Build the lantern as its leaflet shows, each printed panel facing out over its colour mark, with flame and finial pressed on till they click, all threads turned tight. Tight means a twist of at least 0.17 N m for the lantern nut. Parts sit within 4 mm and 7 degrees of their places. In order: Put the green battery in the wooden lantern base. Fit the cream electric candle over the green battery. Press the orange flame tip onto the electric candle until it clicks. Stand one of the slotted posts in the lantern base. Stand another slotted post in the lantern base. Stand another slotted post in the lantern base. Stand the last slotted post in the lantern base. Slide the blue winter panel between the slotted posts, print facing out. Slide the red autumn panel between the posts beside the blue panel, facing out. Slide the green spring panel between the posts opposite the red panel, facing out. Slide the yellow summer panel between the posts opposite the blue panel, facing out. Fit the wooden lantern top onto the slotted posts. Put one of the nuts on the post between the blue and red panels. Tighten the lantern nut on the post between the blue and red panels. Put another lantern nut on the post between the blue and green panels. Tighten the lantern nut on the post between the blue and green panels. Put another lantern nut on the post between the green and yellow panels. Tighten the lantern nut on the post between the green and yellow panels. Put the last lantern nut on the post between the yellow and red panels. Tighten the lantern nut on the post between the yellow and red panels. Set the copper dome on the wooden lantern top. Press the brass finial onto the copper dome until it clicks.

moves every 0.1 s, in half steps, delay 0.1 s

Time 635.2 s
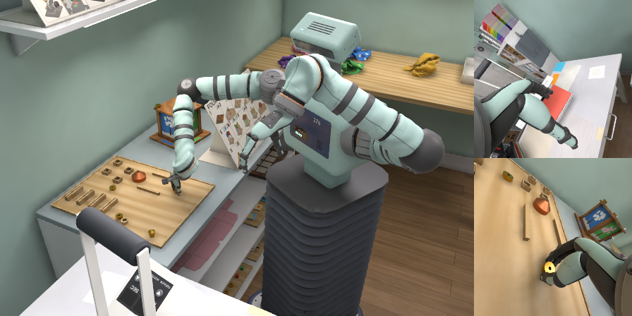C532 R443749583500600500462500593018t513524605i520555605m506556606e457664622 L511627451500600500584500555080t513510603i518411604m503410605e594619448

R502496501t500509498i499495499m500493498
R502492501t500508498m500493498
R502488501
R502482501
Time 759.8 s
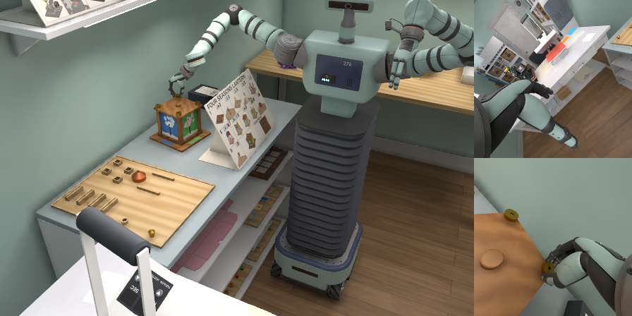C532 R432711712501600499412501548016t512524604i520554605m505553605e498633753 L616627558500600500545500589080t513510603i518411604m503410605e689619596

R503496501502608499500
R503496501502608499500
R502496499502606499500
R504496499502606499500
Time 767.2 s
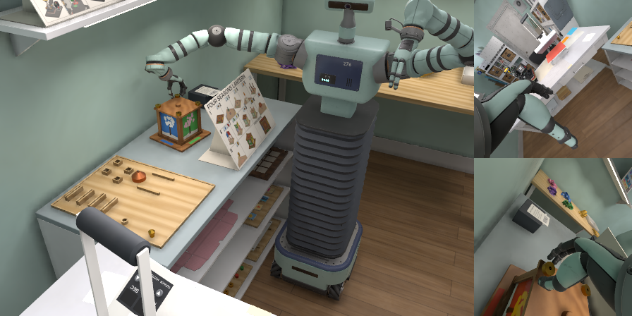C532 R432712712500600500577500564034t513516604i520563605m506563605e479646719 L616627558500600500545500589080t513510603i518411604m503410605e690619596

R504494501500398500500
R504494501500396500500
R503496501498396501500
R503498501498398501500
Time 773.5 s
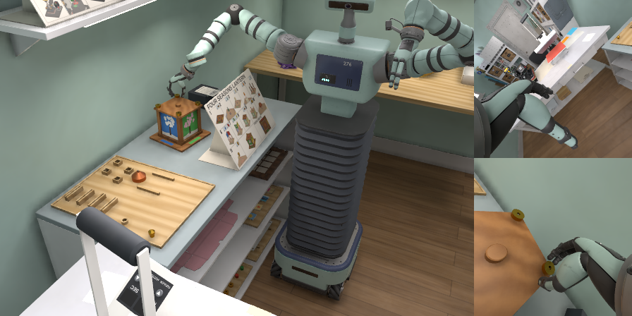C532 R432712711500600501402500520034t512516604i520563606m505563605e500633756 L616627558500600500545500589080t513510603i518411604m503410605e689619596

R499496504496442501500t500505500i500494500m500496500
hold
Rt500504500i500494499m500496500
Rt500503500i500494499m500496500
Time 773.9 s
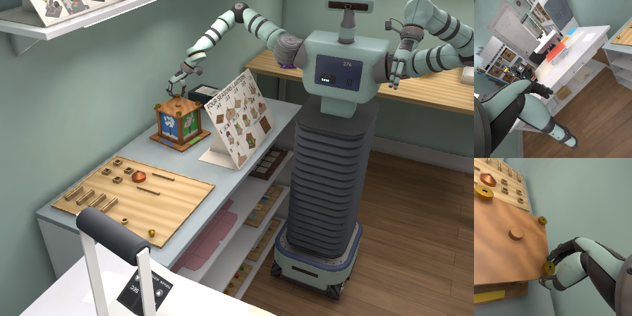C532 R432712712500600500403500476027t512519604i520558606m505560605e505633760 L616627558500600500545500589080t513510603i518411604m503410605e689619596

R503496501500500500500t500503500i500495500m500496500
Rt500503500i500501500m500496500
Rt500504500m500496500
Rt500501500i500498500m501500500
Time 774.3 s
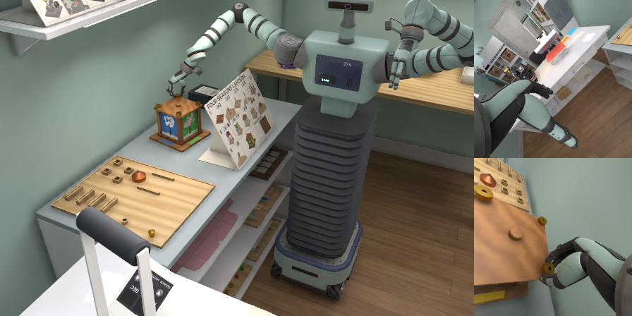C532 R432712712500600500403500476020t512522604i520555605m505555605e505633760 L616627558500600500545500589080t513510603i518411604m503410605e689619596

Rt501506499i499495500m500498499
Rt501507498i499494499m500497498
Rt501508498m500496498
R503496501500508500500t501509497i500495498m500495498
R503496501500544500500
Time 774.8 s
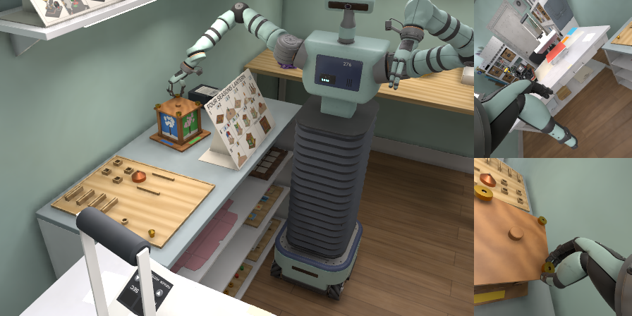C532 R432712712500600500403500477018t513524604i520554605m505555605e505633760 L616627558500600500545500589080t513510603i518411604m503410605e689619596

R503496501500582500500e472504474
R501496502500598500500i499495499
R500496500501602502500t501510497m500495498
R500496500503604501500t501512497i498494498m500494498
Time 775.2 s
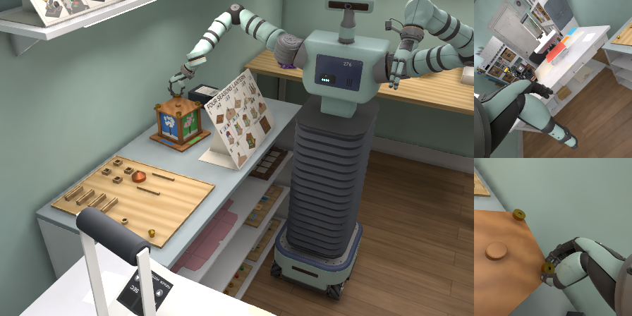C532 R432712712501600499407501535018t512524604i521554605m505555605e500634755 L616627558500600500545500589080t513510603i518411604m503410605e689619596

R502496499502604499500t502513497i498494498
R503496501500604500500t502514496i499493498m499493498
R503496501502604499500t503514496i499493498
R503496501502604499500
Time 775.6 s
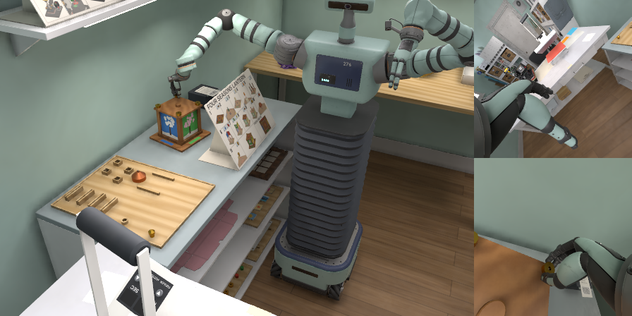C532 R432712712500600499459501591017t512524604i520553605m505554605e489636742 L616627558500600500545500589080t513510603i518411604m503410605e689619596

R504496499502602499500e469518431
R503496501502602499500
R502494499501602502500
R503496501501602502500
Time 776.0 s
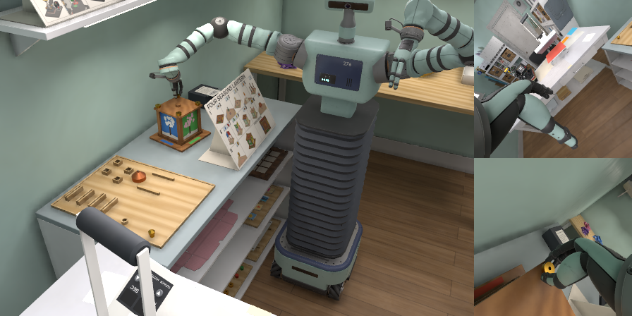C532 R432712712501600500536500593016t512524604i521553605m504554605e482640728 L616627558500600500545500589080t513510603i518411604m503410605e690619596

R503496501500594500500t502510497i499495498m500496498
R502494499500558500500t501503499i500498499m500498499
Rt500499500i500501500m500501500
Rt500498500i500501500m500501500
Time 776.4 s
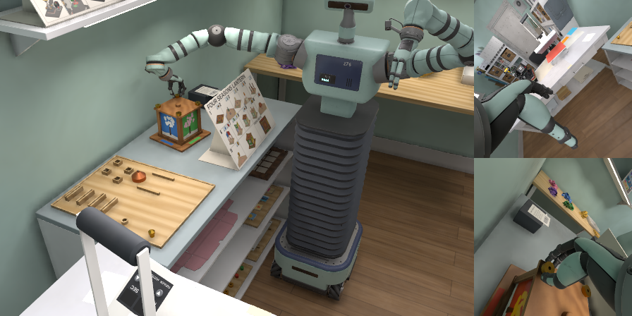C532 R432712711500600500580500561018t512524604i521554605m504555605e479646719 L616627558500600500545500589080t513510603i518411604m503410605e690619596

Rt500498500i500502500m500502500
R504496501500500500500t500498500i500502500m500502500
Rt500495500i500507500m500506500
Rt501494500i499507500m500506500
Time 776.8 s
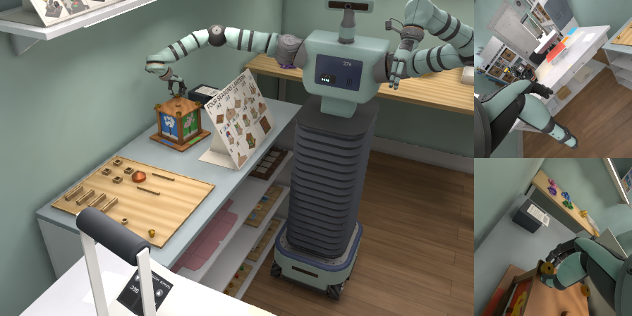C532 R432711711500600500580500561023t512521604i521556605m504557605e479646719 L616627558500600500545500589080t513510603i518411604m503410605e690619596

Rm501505500
hold
R503496501
hold
hold
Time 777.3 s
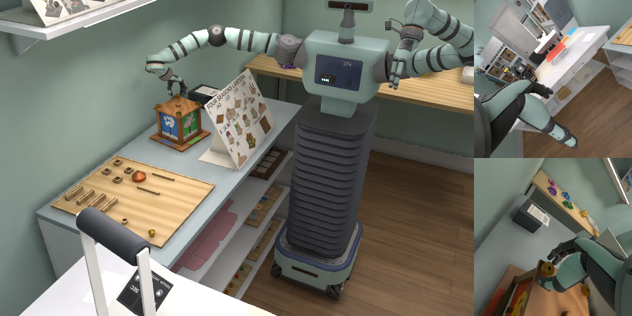C532 R432712711500600500580500561034t513516604i520563605m505563605e479646719 L616627558500600500545500589080t513510603i518411604m503410605e690619596

hold
R503496503500458500500
R503496503500414500500
R504496501500400500500
R504496501500400500500
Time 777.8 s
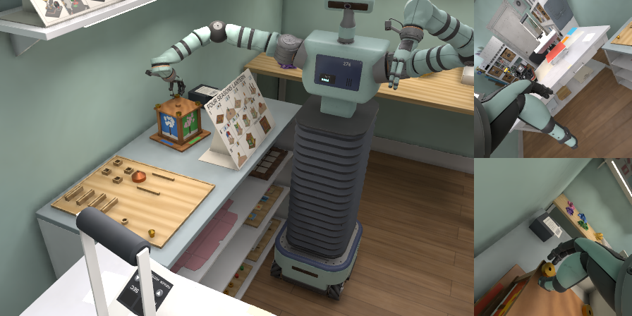C532 R432712712501600500556500583034t513516604i520563605m505563605e480643723 L616627558500600500545500589080t513510603i518411604m503410605e690619596

R504494501498400501500
R503496501498400501500
R503496501500400500500
R503496501500400500500
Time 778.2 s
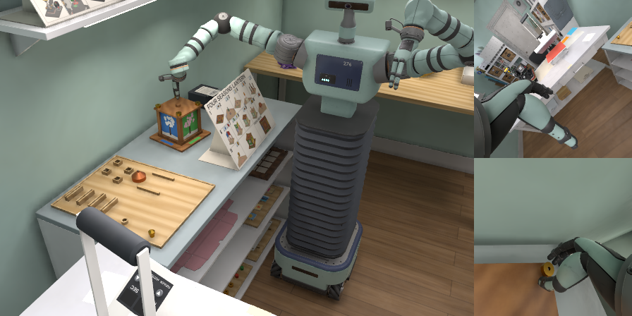C532 R432712712500600500473500596034t513516604i520563605m505563605e486637735 L616627558500600500545500589080t513510603i518411604m503410605e690619596

R503498503498400501500
R503496503498400501500e546494568
R505496502498400501500
R505498502497400499500
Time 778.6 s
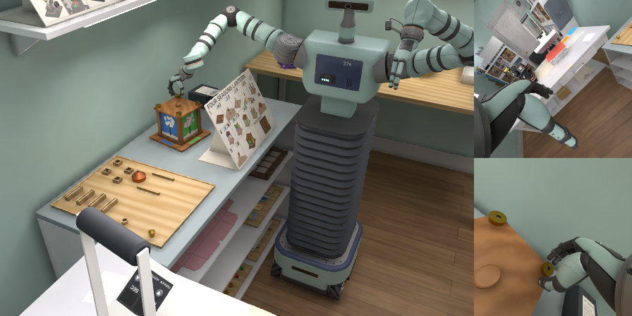C532 R432711711500600501413499550034t513516604i520563605m505563605e494634749 L616627558500600500545500589080t513510603i518411604m503410605e689619596

R504498505499400498500
R501496504497408499500t500502500i500498500m500498500e537502538
R499496503498444501500t500504500i500496500m500495500
R499496503498480501500i500496500
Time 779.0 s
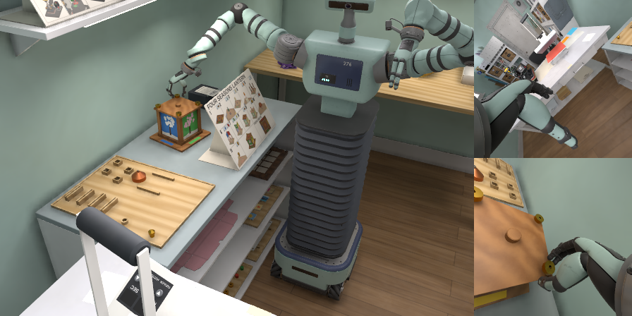C532 R433711711500600501402500482033t513516604i520562605m505562605e504634760 L616627558500600500545500589080t513510603i518411604m503410605e689619596

R499496504t500504500i500496500m500495500
Rt500503500i500496500m500495500
R503496503498502501500i500496500m500495500
Rt500503500i500496500m500495500
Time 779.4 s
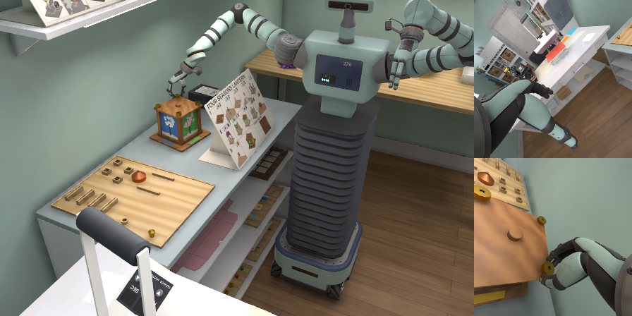C532 R432711711500600501403500478023t513521604i520557605m505556605e505634761 L616627557500600500545500589080t513510603i518411604m503410605e689619596

Ri500496500m500501500
Rt500501500i500495500
Rt500502500i500499500m500497499
Rt500507499i499497499m500494499
R503498501m500494498
R503498501500506500500t501509498i499496498
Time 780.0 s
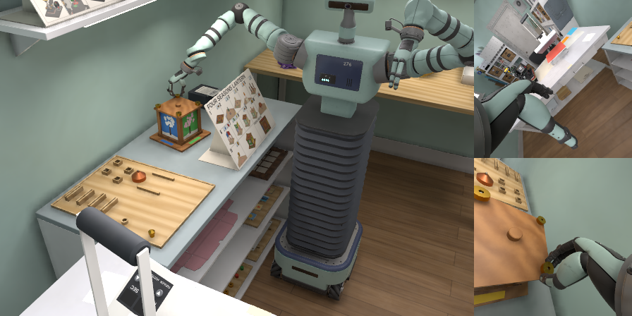C532 R432711712500600500402500478019t513522604i520554606m505554605e505634761 L616627558500600500545500589080t513510603i518411604m503410605e689619596

R503498501500542500500m500495498
R503498501500582500500t501509498
R500496500500600500500t501510497
R500496500500602500500t501511497i499495499m499494498
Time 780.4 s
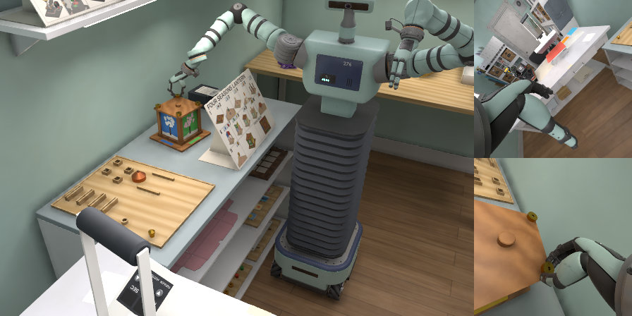C532 R432712712500600500400501509018t513523604i520553605m506554605e502633758 L616627558500600500545500589080t513510603i518411604m503410605e689619596

R500496500503602501500t501513496m499493497
R500496500503602501500
R502496499502604499500t502514496i499494498m500491497
R503496501502604499500
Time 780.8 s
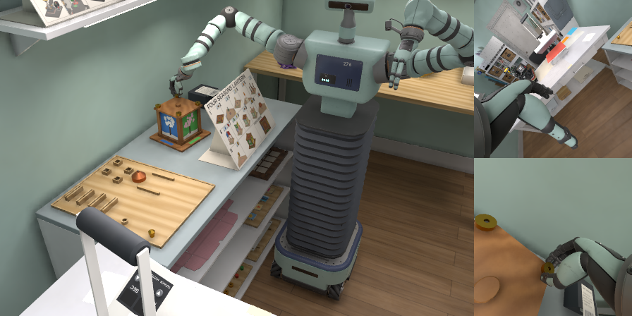C532 R432712712500600500435500576017t512523604i520553605m505554605e491635745 L616627557500600500545500589080t513510603i518411604m503410605e689619596

R502496499502602499500
R504496499500602500500e469518432
R504496499501602502500
R502496499503602501500
